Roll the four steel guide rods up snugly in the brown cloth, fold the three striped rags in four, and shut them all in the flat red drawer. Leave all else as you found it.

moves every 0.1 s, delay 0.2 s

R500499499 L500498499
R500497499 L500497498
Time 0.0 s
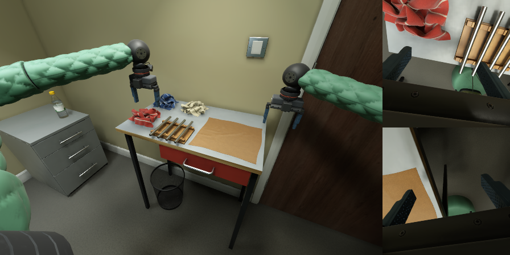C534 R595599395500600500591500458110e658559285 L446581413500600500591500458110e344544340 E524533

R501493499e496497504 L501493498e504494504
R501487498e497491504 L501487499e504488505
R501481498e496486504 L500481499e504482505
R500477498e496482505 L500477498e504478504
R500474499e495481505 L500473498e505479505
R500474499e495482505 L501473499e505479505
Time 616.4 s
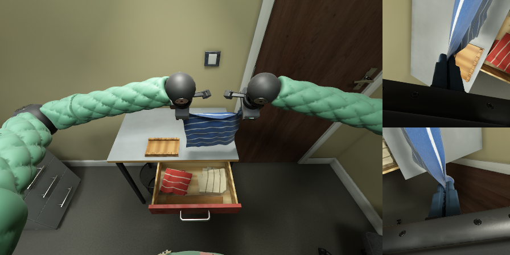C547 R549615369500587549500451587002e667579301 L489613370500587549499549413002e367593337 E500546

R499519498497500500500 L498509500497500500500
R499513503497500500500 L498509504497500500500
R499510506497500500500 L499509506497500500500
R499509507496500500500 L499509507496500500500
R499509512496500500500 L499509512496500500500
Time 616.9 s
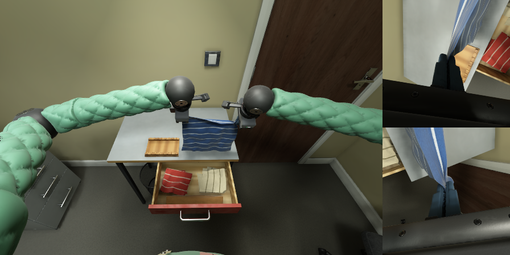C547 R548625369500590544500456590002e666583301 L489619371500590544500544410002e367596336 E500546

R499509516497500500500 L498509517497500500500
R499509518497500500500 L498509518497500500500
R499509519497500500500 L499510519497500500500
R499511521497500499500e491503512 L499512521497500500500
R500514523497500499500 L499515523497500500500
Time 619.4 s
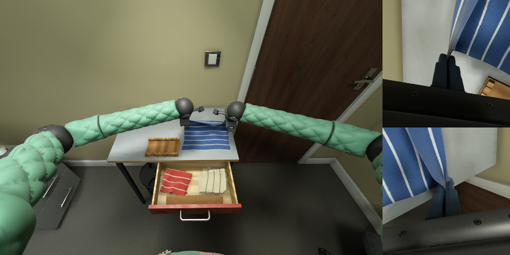C547 R549666410500584554501446584002e652602310 L489661408500585553500553415002e372612331 E500546

R499504485507500500500 L499507481507500500500
R499504485507500499500 L499506480507500500500
R500504484507500499500 L499507480507500500500e497508493
R499504484507500500500 L499508481507500500500
R499504484506500500500 L499507483506500500500
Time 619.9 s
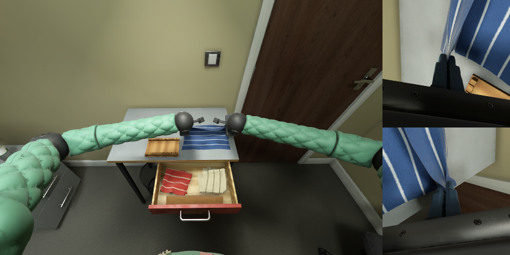C547 R549669402500577564500436577002e655606303 L489666398500577563500563423002e368617326 E500546

R499504485506500500500 L499507483506500500500
R500502491 L499503489
hold
hold
hold
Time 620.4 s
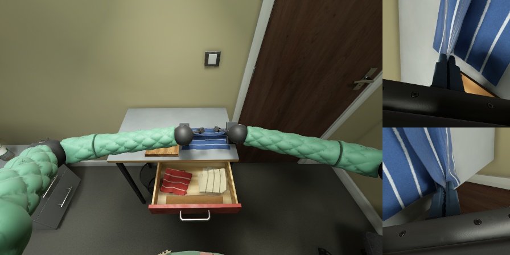C547 R549671397500572570501430572002e657608299 L489668392500572569500569428002e367620323 E500546

hold
hold
hold
R500498498
hold
hold
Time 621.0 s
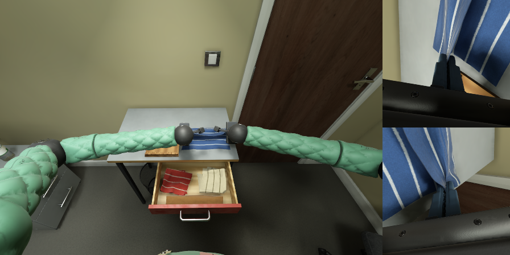C547 R549671397499572569501431572002e657608299 L489668392500572569500569428002e367620323 E500546

hold
R498502493502501499500 L498503493502500500500
R497504487503501499500e498505499 L497506487504500500500
R497505485504500499500 L496508485504500500500
R498504486504500499500 L496508486504499500500
R497505486504500500500 L497507488504499500500
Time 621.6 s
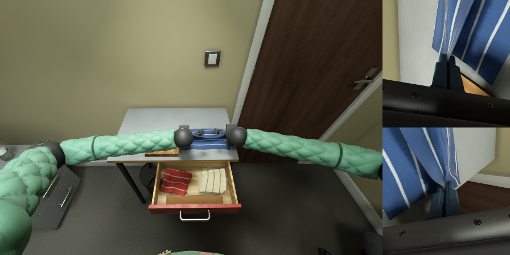C547 R548673394500570571500429570002e658610297 L488671389500570571500571430002e365623320 E500546

R497504489504500500500 L498506489504500500500
R498505490504500500500 L497506489504500500500
R498504490504500500500 L497506490504500500500
R498503489 L497505492
R499502491501501500510 L498505492
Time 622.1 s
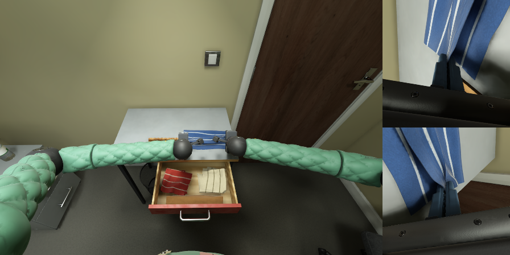C547 R547676388500565576500424565002e658614294 L487675383500565576500576435002e364627317 E500546

R499500495500500500505
R499499498500500499507 L499500498
R499498500
R499498500500500500505
R499497500
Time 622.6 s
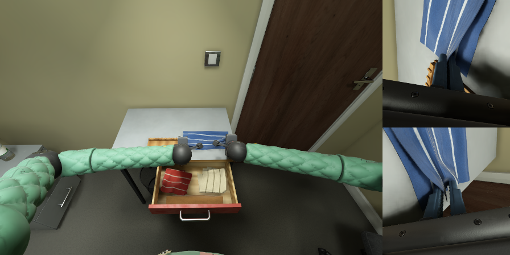C547 R547677385501564577500423564004e658615293 L487677381500564577500577436002e364628316 E500546

hold
hold
hold
R500498498500500500495
R500498496500500500487
R499498495
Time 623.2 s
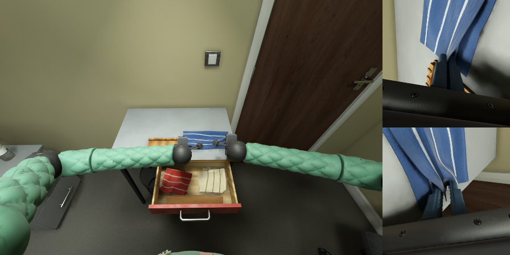C547 R547677386501564577500423564013e659614293 L487677381500564577500577436002e364628316 E500546

R499499496 L499499498
R500499497
hold
R500499496
R500499493 L499499498e500497503
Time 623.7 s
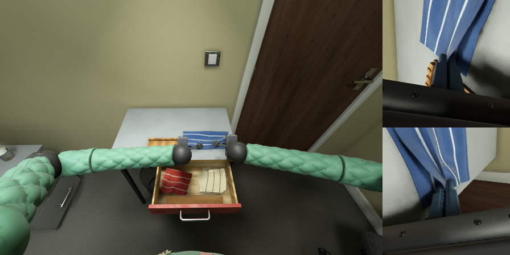C547 R547677384500564577500423564002e659614292 L487677381500564577500577436002e364628315 E500546

R500499491 L499499496
R499499491 L498500496
R499499491 L498500496
R500499491 L498500497
R500499491 L499500497
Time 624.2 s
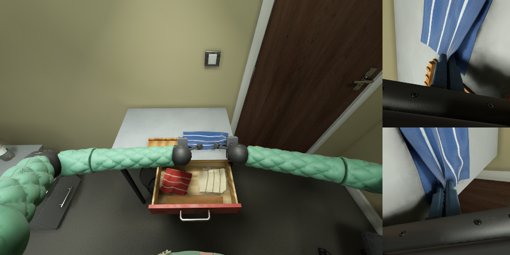C547 R547677381500564577500423564002e660615290 L486677380500564577500577436002e363627316 E500546

R500500492e500498502 L499500497
Re499498503
R499498498
hold
hold
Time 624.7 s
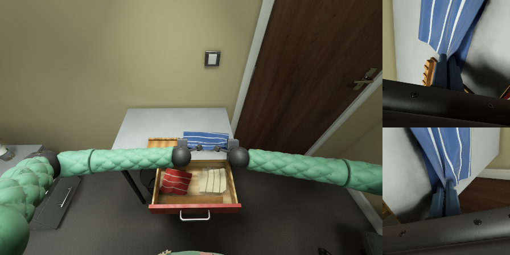C547 R548678377500564577501423564002e661614289 L486678379500564577500577436002e363627315 E500546

hold
R499498500500500500510 L499497499500501500510
R499497500500500500507 L499497500500501500507
R499497500 L499497500
R499497500 L499497500
R499497501500499499505 L499496500
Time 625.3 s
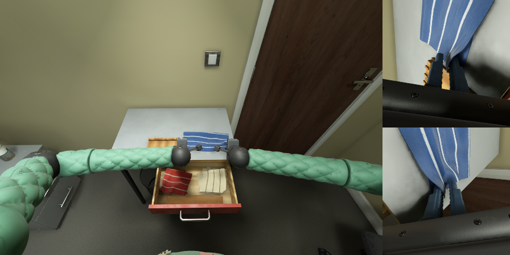C547 R547677378500564577501423564008e661614289 L486677379501564576499576436011e363627315 E500546

R499497500500499499507 L499497499500500500507
R499497497500500500500 L499497497
R499496494 L499497494
R499495491 L499496491
R500495489 L499495489
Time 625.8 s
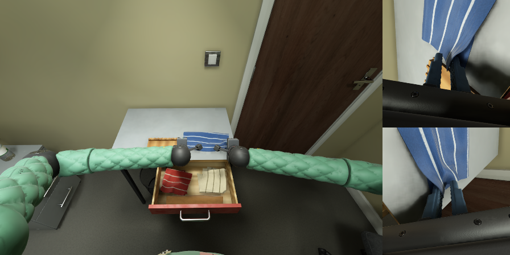C547 R547676377500564577500423564015e661613289 L486676378501564576499576436015e362627315 E500546

R500495488 L499495488
R499494487500500500503 L499494487500500500503
R499490484498500500500 L499490484499500500500
R500486482496500500500 L499486482497500500500
R499489488 L500489488
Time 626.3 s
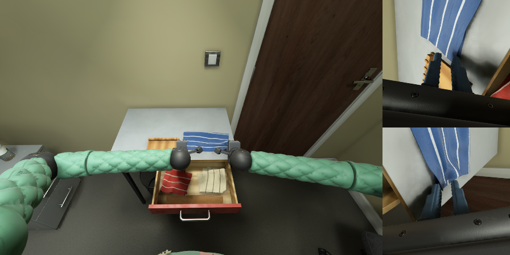C547 R547674370500565576500424565018e663613287 L486673372501565576499576435018e361627314 E500546

hold
hold
hold
R499498499 L499499499
hold
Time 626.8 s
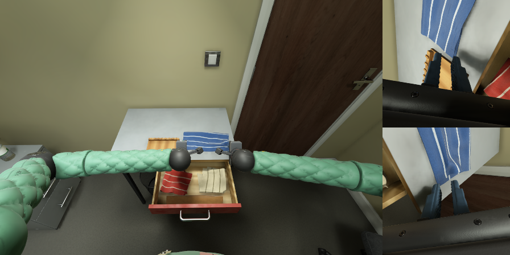C547 R547671368500567574500426567018e664611286 L486671369501567575499575433018e361627314 E500546

hold
hold
L499499499
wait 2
R497496505496495496503 L501497500496495496503e505501504
R494494511493490492504 L503495501493489492504
R493492515491487490500 L505493502492487490500
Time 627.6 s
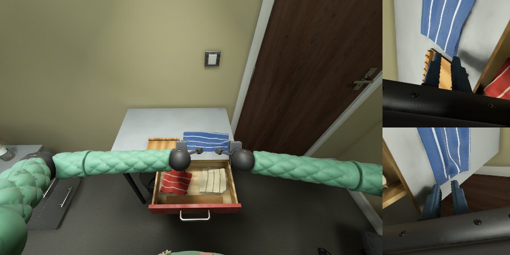C547 R547671368500568574499426568018e664611288 L486671369500567574500574433018e361627314 E500546

R493493514491487491506 L505494500491487490506
R493493513491487491500e493482524 L505494500491488491500
R493493513491487491500 L505494500492488491500
R494492514491488491500 L505494500492487490500
R494492513491488491504 L505494500492487490504
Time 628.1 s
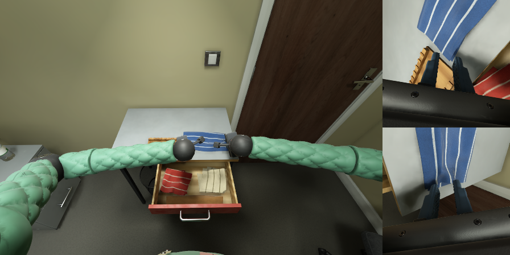C547 R544668376496579561471440575024e661601299 L489668370497578562528560425024e367632314 E500546

R493492513491487490500 L505494501492487491500
R494492513491487490500 L505494501492488491500
R494493513491488491500 L506494500492488491500
R494493512491488492504 L506494500492487491504e512508500
R491495511491487494500 L508496501493487492500
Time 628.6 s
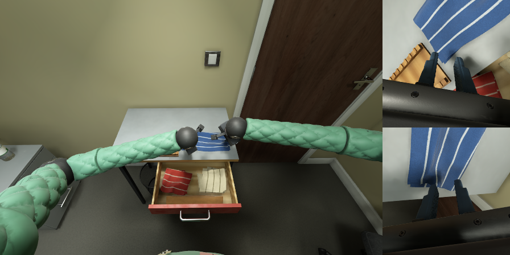C547 R541665383498588547444461573028e655594310 L492666370499587549555541428028e373639313 E500546

R489497511491487496500 L509498502494488494500
R488500510490487498500 L510500501494488496500
R487499510490487498503 L510500502494487496504
R487500509490487498500 L510499502494487496500
R486499510490486498500 L510500501494487495500
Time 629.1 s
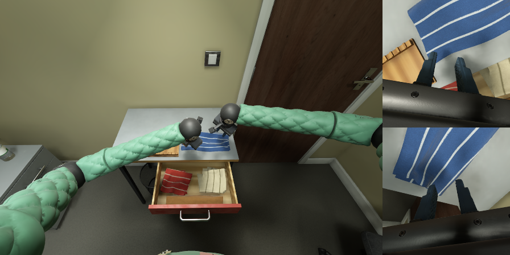C547 R536664390497595530425478562035e649589319 L497665371499593537575525439036e383644313 E500546

R488499510490486498500 L510499501494487495500
R488499509490487498503 L510500502494487496504
R488499509490487498500 L511499502494487496500
R488499509491486498500 L510500502494487495500
R488499510491486498500e474497521 L511499501495488495500e519508501
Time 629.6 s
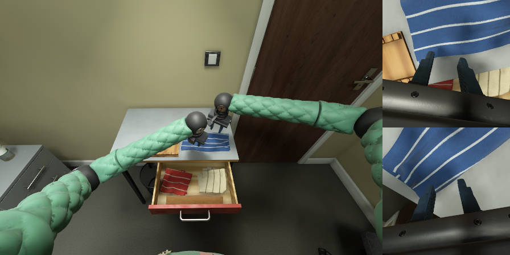C547 R530665395495599510411491544038e639587328 L503666373499597525590512457040e394651312 E500546

R488499509491487498504 L510500502495488496504e514500507
R487503505493488498500 L511504502495488497500e510493512
R485510500496488499500 L511509503495488498500e509491513
R486513497497489500500 L512512503495489499500e513496509
R485512496497488500504 L513512503495488499504e515498508
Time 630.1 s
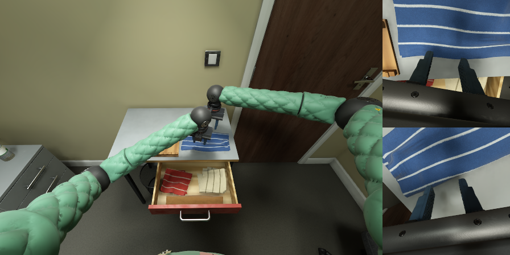C547 R524666400498600494402500521042e628586336 L509668374501599515598502479044e400651315 E500546

R485512497498488500500 L513512503496488499500e517501505
R485512497498489500500 L511512503496489500500e518504502
R492507498499494499500 L506507501
R496501499 L501501500499498500500
L499498499
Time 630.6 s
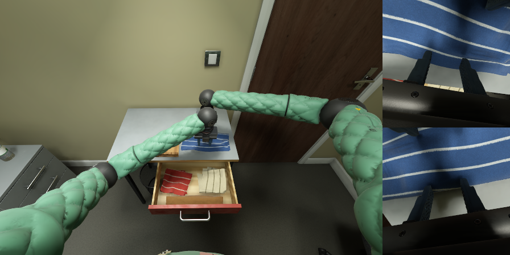C547 R516674398500599489400500501046e621589340 L516675376500600506600500499048e408651317 E500546

hold
hold
hold
R500504499 L499503500501500499500
R500509499 L499507500
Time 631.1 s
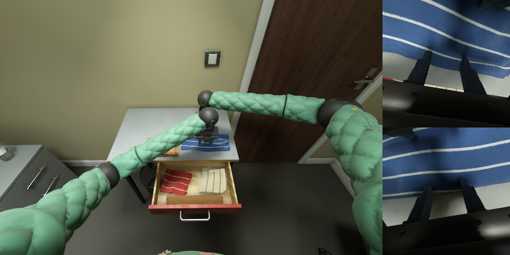C547 R516674399500599489400500501046e621589340 L516675376500600506600500500048e408652317 E500546

R499512499500500501500 L499510499
R499511499 L499509499501501500500
R500507499500500500500 L499505499
hold
hold
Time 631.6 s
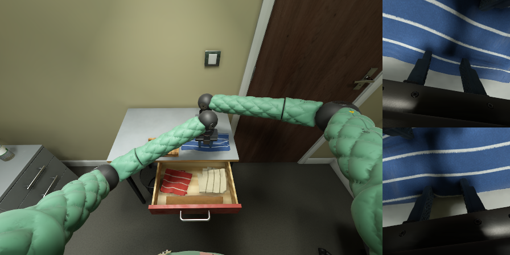C547 R516679398500599489400500500046e620592339 L516679376500600508600500499048e407653315 E500546

hold
L499499499
R499500499 L499501499
R499502499 L499502499
R499503498 L499502499
R499502498 L499503500
R499503498
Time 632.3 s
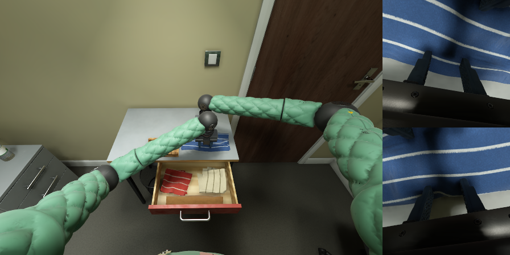C547 R516680399500599489400500500046e620593339 L516680377500600508600500499048e407653315 E500546

hold
R499502499
R499502499499500500494 L499502499500500500490
L499502499500500500490
L499502499500500499490
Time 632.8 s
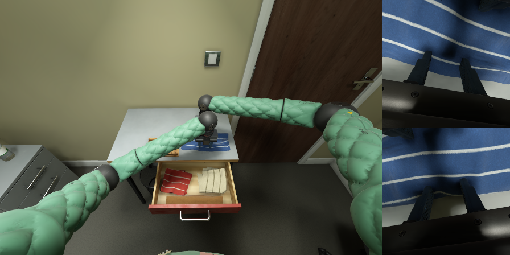C547 R516680399500599489400500500046e620593340 L516680377500600507600500499048e407653316 E500546

hold
L499502499500500500503
hold
R500501498500500500492 L500502499500500500495
hold
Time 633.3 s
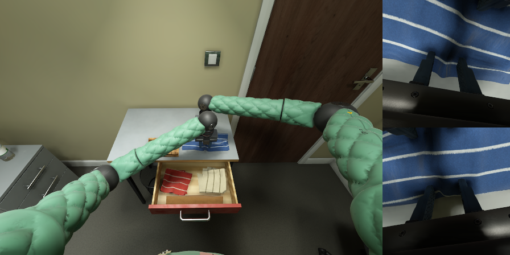C547 R516680399500599488400500501040e620593340 L516680377500600507600500499041e407653316 E500546

R499502498 L499502499
hold
R499502498500500500493 L499502499501500499491
hold
R500502499500500500492 L499502499500500500494
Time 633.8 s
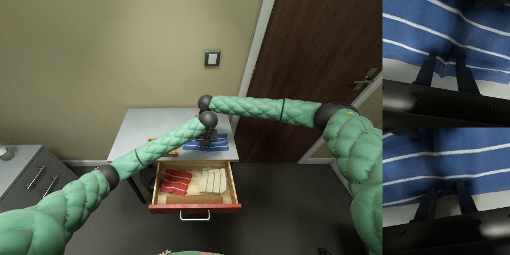C547 R516680399500599489400500501026e620593340 L516680377500600507600500499025e407653315 E500546

hold
R500502499500500500493 L500502499500500500493
hold
R500502498500500499493 L499502499500500500493
R500502498500500499493 L499502498500500499493
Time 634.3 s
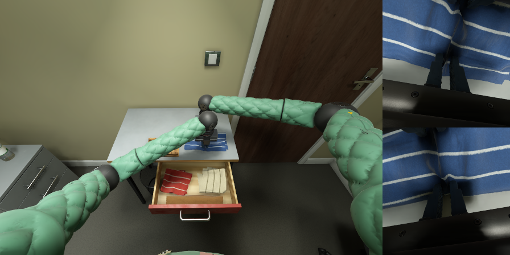C547 R516680399499599489400499501014e620593340 L516680377500600507600500499013e408653316 E500546

hold
R499502498
hold
L499503499
hold
L499502498
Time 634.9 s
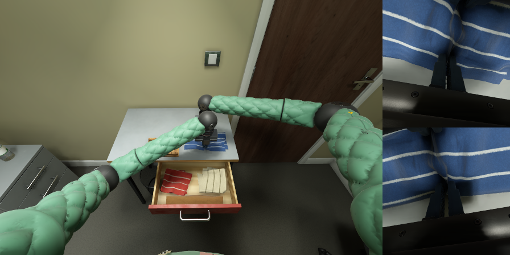C547 R516680399500599489400500501008e620593340 L516680377501600507600499499004e407653315 E500546

hold
hold
L499503498
hold
hold
L499502498
hold
L499503499
hold
hold
L499502498
hold
hold
L499503498
hold
hold
hold
L499502498
hold
L499503499
hold
hold
L499502498
hold
hold
L499503498
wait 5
L499502499
hold
hold
L499503498
hold
hold
L499502498
hold
hold
L499503498
hold
hold
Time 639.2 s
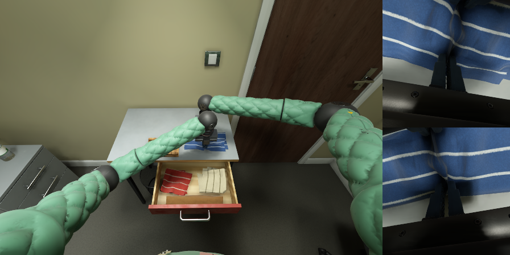C547 R516680399500599489400500501008e620593340 L516680377501600507600499499004e407653315 E500546

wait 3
R499501498 L499501499500500501500
R499500499499500500500 L499500499
R499499499 L500499498
R499498498 L500498498
R499497498 L499497499
R499496499 L499496499
R499494499 L499493499
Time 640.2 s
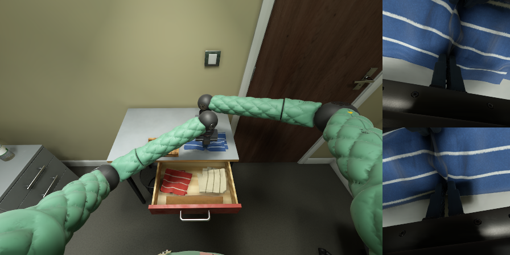C547 R516680398500599488400500501007e620593339 L516680377500600507600500499003e408653315 E500546

R500491499 L499491498500500501495
R500489499 L499489499
R499489499 L500489499
R499488499 L500487499501500499500e497488511
R499485499501499500500 L499485499e492481517
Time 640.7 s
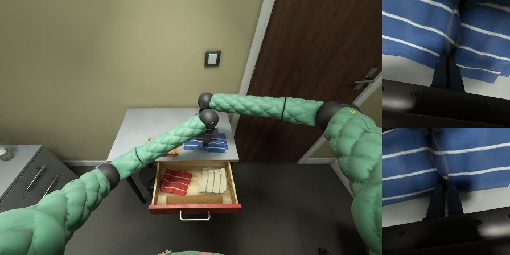C547 R516676398500599488400500501007e621591339 L516676377499600507600501499002e408652316 E500546

R499483499 L498484500502500500500e493483515
R499484499502500500500 L500485499e495483515
R499484499 L500484499501500500500e494480517
R499485499501500500500 L499484499501500500500e495484513
R499490499 L499490499
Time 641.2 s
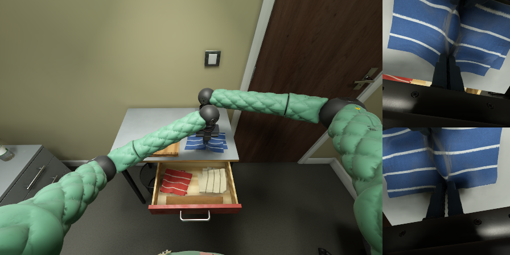C547 R516669398500600491400500500007e623587339 L516669377499600510600501499002e404642324 E500546

hold
hold
hold
hold
hold
R499501499 L500502499500500499500
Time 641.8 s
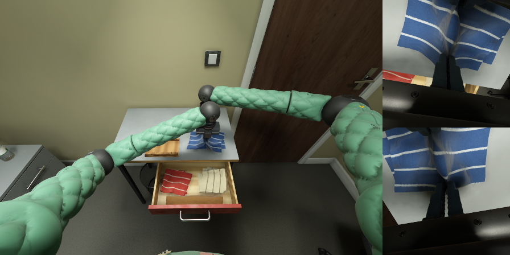C547 R516666398500600491400500500007e623586339 L516666377499599510600501499002e403640326 E500546

R499504500 L500506499
R499506500500500499500 L500508499499499499500
R499506500499500499500 L501508500499499499518
R499506499 L501507500
R500505500 L501506500500500500538
R500504500 L501506500
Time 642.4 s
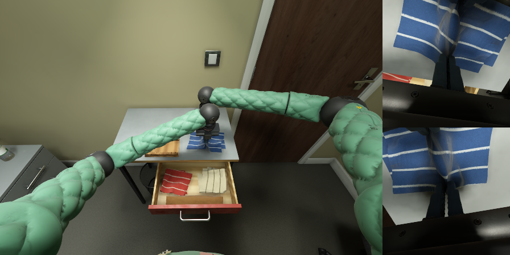C547 R516669399500599490400500500007e622588340 L517670377500600509600499500002e403642324 E500546

R499504500 L501506500500500500511
R499505499 L500506500
R499504499 L500505499500500500503
R499504499 L500505499
R499504500 L501505499
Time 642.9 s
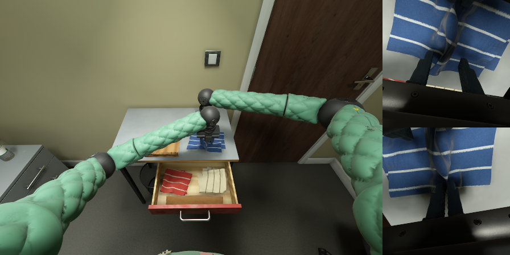C547 R516672399500599490400500500007e621589339 L518674377500600509600500500047e404643323 E500546

R499503500 L500506499
R499502499 L499507499
R499502499 L499507499
R499502499 L499505499
L499502499
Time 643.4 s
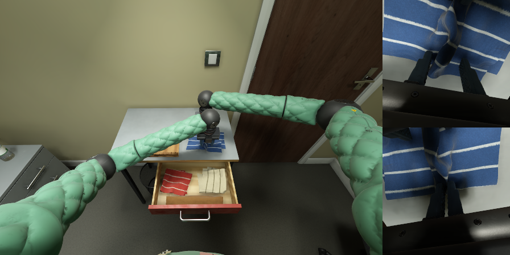C547 R516675399500599490400500500007e621591339 L518678377500600509600500500046e404645322 E500546

L499500499
L500499499501500500490
L499499499501500500490
L498498499500500500490
L498498499500500500490
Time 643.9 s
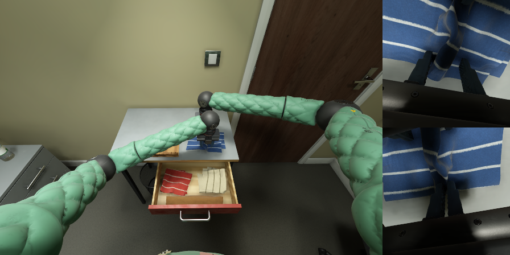C547 R516675399500599490400500500007e620591339 L518679377500600509600500500046e404645322 E500546

hold
hold
L499499499500500499490
L499498499500500499490
L499498499500500500496
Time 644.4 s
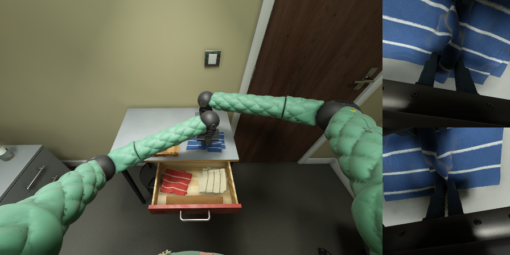C547 R516675399500599490400500500007e620591339 L518679377500600509600500500019e404645322 E500546

L499497500500500500491
hold
L499498499500500500497
hold
L499498499500500500494
